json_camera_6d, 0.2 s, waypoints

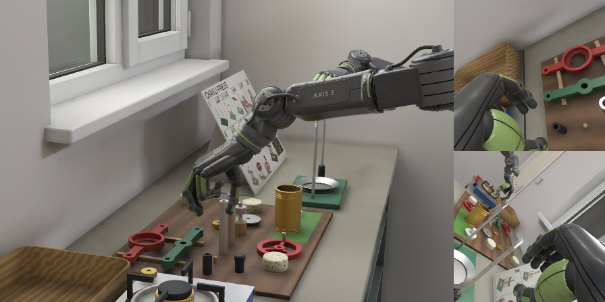R 268 -119 1989, -46 87 -18, -35 -37 -86, 30, tips 15 25 124, 21 69 126, 4 70 125, -12 70 122, -28 72 109. L -23 105 1356, -2 96 26, 100 1 4, 41, tips 15 -19 125, 24 -74 126, 7 -75 125, -10 -40 66, -22 -39 60. Base. Camera 588, 2 -97 -25
{"right": {"position": [0.268, -0.119, 1.989], "rotation": [0.818, 0.327, -0.474, -0.352, -0.366, -0.861], "gripper": 0.030, "thumb": [0.015, 0.025, 0.124], "index": [0.021, 0.069, 0.126], "middle": [0.004, 0.070, 0.125], "ring": [-0.012, 0.070, 0.122], "little": [-0.028, 0.072, 0.109]}, "left": {"position": [-0.023, 0.105, 1.356], "rotation": [-0.034, -0.264, 0.964, 0.999, 0.013, 0.039], "gripper": 0.041, "thumb": [0.015, -0.019, 0.125], "index": [0.024, -0.074, 0.126], "middle": [0.007, -0.075, 0.125], "ring": [-0.010, -0.040, 0.066], "little": [-0.022, -0.039, 0.060]}, "base": [0.000, 0.000, 0.000]}

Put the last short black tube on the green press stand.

{"right": {"position": [0.268, -0.119, 1.989], "rotation": [0.818, 0.327, -0.474, -0.352, -0.368, -0.861], "gripper": 0.030, "thumb": [0.015, 0.025, 0.124], "index": [0.021, 0.069, 0.126], "middle": [0.004, 0.070, 0.125], "ring": [-0.012, 0.070, 0.122], "little": [-0.028, 0.072, 0.109]}, "left": {"position": [-0.031, 0.150, 1.355], "rotation": [-0.038, -0.258, 0.965, 0.999, 0.017, 0.044], "gripper": 0.041, "thumb": [0.016, -0.019, 0.125], "index": [0.024, -0.074, 0.126], "middle": [0.007, -0.075, 0.125], "ring": [-0.010, -0.040, 0.065], "little": [-0.021, -0.039, 0.060]}, "base": [0.000, 0.000, 0.000]}
